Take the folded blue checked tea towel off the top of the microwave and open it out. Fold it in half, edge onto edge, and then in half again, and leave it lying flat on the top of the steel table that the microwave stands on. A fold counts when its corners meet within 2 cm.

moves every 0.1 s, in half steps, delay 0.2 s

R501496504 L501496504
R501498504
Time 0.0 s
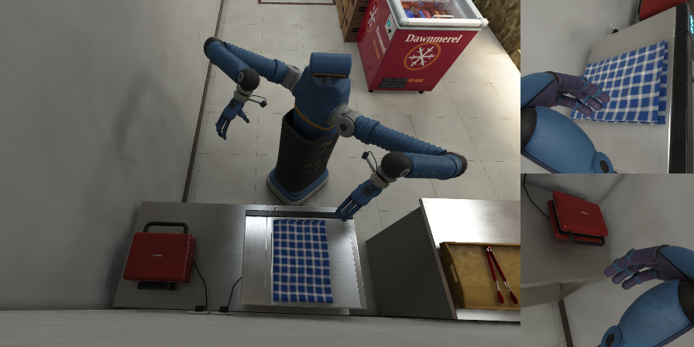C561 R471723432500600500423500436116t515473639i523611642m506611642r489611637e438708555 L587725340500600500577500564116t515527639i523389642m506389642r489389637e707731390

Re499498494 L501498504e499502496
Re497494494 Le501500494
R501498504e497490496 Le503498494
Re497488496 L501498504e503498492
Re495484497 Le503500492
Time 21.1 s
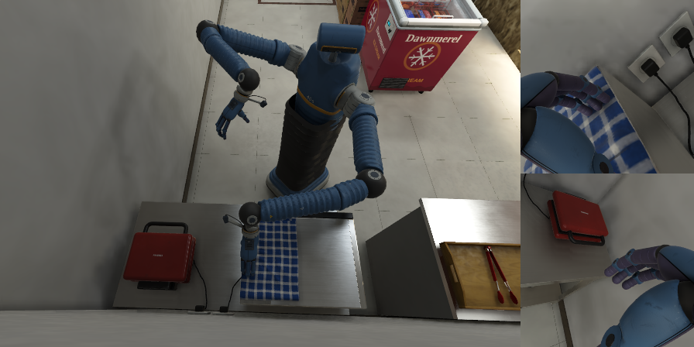C561 R471723432500600500423500436116t515473639i523611642m506611642r489611637e433688557 L485764299499600497503503600116t515524640i523389642m506389643r489388637e607715359

R538504440498476500500t500510502i500490500m500490500r500490500 L548424510t499491502i500510500m500510500r500510500
R551508427500474500500t500510501i500489500m500490500r500489500 L576432512t500490500i500510500m500510500r500511500
R559510417500474500500t500509503i500489500m500489500r500489500 L595450513502502500500t500493499i500511500m500511500r500511500
R561514415498476500500t500511500i500489500m500489500r500489500 L603460514504500499500i500511500m500511500r500511500e586496496
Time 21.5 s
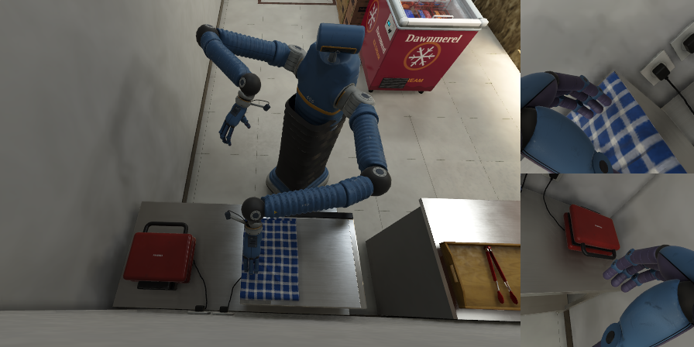C561 R475725422500600500432500427109t515479641i523603642m506603642r489604637e434689549 L490752299500600496503504600100t515513643i523397642m506397642r490396637e612709360

R559514415498478500500t500511500i500489500m500489500r500489500 L603466516t500496500i500511500m500511500r500511500e585498499
R557514418498478500500t500511498i500490500m500489500r500489500 L601466519502500498500t500495501i500511500m500511500r500511500e589504502
R558512419498478500500t500506500i500489500m500489500r500489500 L599466519i500511500m500511500r500511500e587508504
R558514419498478500500i500489500m500489500r500489500 L600468521504500499500i500511500m500511500r500511500e586512507
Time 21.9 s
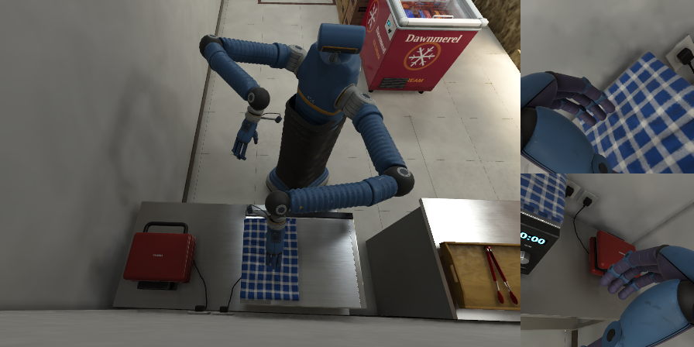C561 R487727406500600501445500417084t515492644i523591642m506591642r490592637e440692531 L508745301499600497503503600081t515505642i523409642m506409642r490408637e632708359

R557516418498478500500i500489500m500489500r500489500 L600468521504500499500t500494498i500511500m500511500r500511500
R557518416500478498500t500505498i500489500m500489500r500489500 L598476525t500495500i500511500m500511500r500511500
R557518414500480498500t500505500i500495500m500495500r500495500 L595482529t500493501i500510500m500510500r500510500
R553520414500482500500t500507501i500495500m500495500r500495500 L589488534t500491501i500505500m500505500r500505500
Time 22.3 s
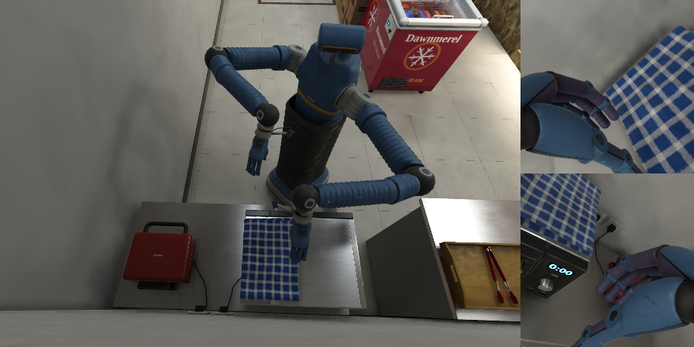C561 R500732385499600501461500408062t515498643i523575642m506575642r490576637e448695514 L533738305500600499503501600061t515501643i523425642m506425642r490424637e652710360

R551522414498484500500t500509501 L586490539t500489501i500503500m500504500r500503500e575524518
R551524414498484500500t500511501r500498500 L582494541t500488501e573524520
R551524414500486500500t500501500 L581494544t500495501i500505499m500503499e569530521
R551524414500486500500t500507501i500495499m500497499 L581494544t500484501i499510497m500505498e570536523
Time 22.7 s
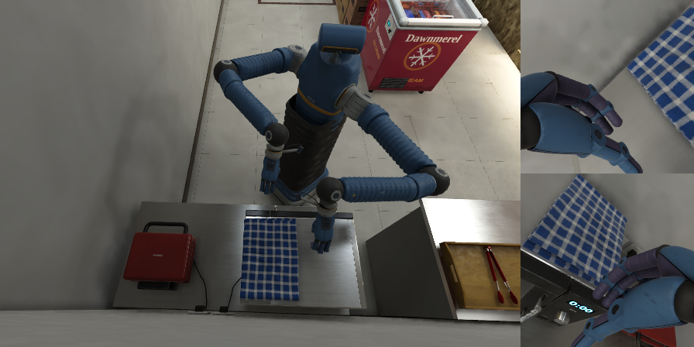C561 R511736367500600502473502404049t515504644i523568642m506569642r490569637e459700496 L550736310500600499503501600044t515493644i523434642m506433642r490433637e670716364

R551524412500484500500t500501500i500500499m501500500 L583496543t500499500i500499500m501500500
R549526415500484500500t500505500i500501500m500501500 L583496543t500496500i500499500m501500500
R547532417500486500500t500503500i500501500m500501500 L580496542t500505499i501494502m500497501
R539542430498488500500t500511501i499494499m499497499 L570496539i500498501
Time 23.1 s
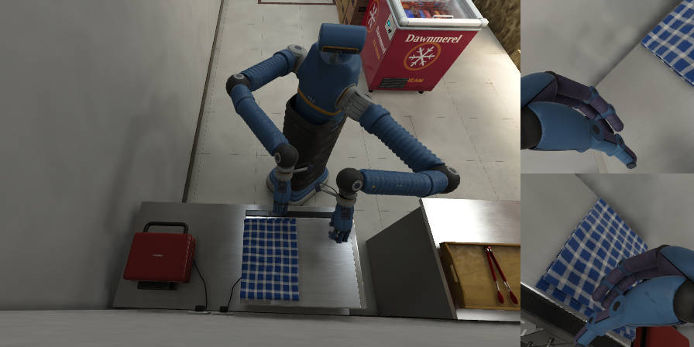C561 R524743345500600503486503401036t515513645i523564642m506566642r490568637e475706480 L571735320500600499503501600023t515477645i522441640m506438641r490434637e686723369

R529554448498490500500t500501500i500501500m499500500 L557496535
R512554472498494500500i500502501m500501501 L534494528
R501546492498496500500 L515494520
R496524501m501501500
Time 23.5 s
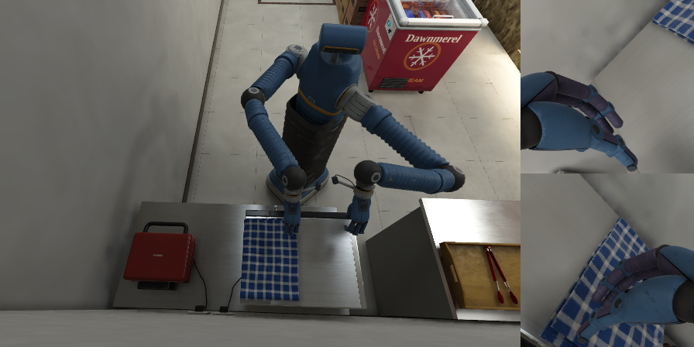C561 R532751331500600504495504400029t515519645i522563641m506565641r490568637e490714468 L585736327500600499503501600031t515482644i523436642m506435642r490434637e698731375

hold
hold
L505496503
hold
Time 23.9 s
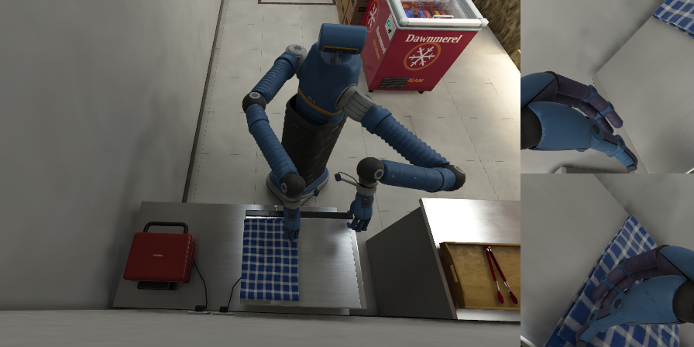C561 R532759327500600503497503400036t515516644i523567642m506567642r490568637e491718466 L588735330500600499503501600031t515482644i523435642m506435642r490434637e699732376

R501496504
R499494506
R499492508
L499496504
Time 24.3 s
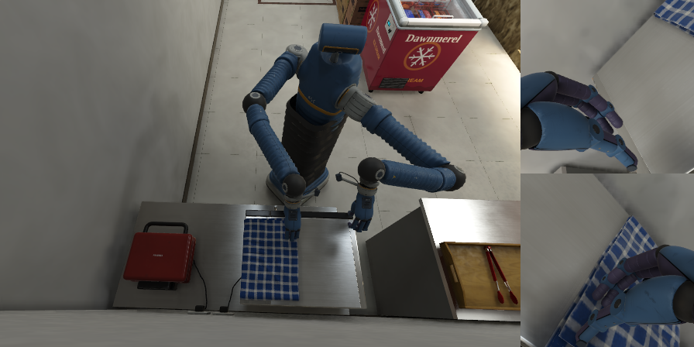C561 R533759327500600503497503400036t515516644i523567642m506567642r490568637e491718466 L589736329500600499503501600031t515482644i523435642m506435642r490434637e700732376

R501494506
hold
hold
R498502500
